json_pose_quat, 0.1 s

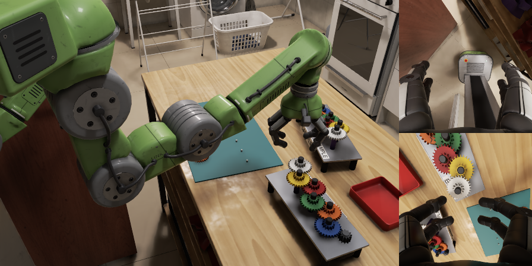R 473 -458 159, -1 1 -100, -38 92 1, 54, tips 18 -40 143, 18 30 131, -18 30 131, -18 -30 131. L 363 138 106, 0 0 -100, 0 -100 0, 126, tips 18 74 147, 18 -74 147, -18 -74 147, -18 74 147. Base. Camera -285 -589 762, 70 37 -61, 44 -90 -4
{"right": {"position": [0.473, -0.458, 0.159], "rotation": [0.004, 0.194, -0.981, -0.005], "gripper": 0.054, "thumb": [0.018, -0.040, 0.143], "index": [0.018, 0.030, 0.131], "middle": [-0.018, 0.030, 0.131], "ring": [-0.018, -0.030, 0.131]}, "left": {"position": [0.363, 0.138, 0.106], "rotation": [0.000, -1.000, 0.000, 0.001], "gripper": 0.126, "thumb": [0.018, 0.074, 0.147], "index": [0.018, -0.074, 0.147], "middle": [-0.018, -0.074, 0.147], "ring": [-0.018, 0.074, 0.147]}, "base": [0.000, 0.000, 0.000]}

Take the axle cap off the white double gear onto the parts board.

{"right": {"position": [0.476, -0.466, 0.160], "rotation": [0.001, 0.199, -0.980, 0.001], "gripper": 0.037, "thumb": [0.018, -0.030, 0.131], "index": [0.018, 0.022, 0.130], "middle": [-0.018, 0.022, 0.130], "ring": [-0.018, -0.022, 0.130]}}
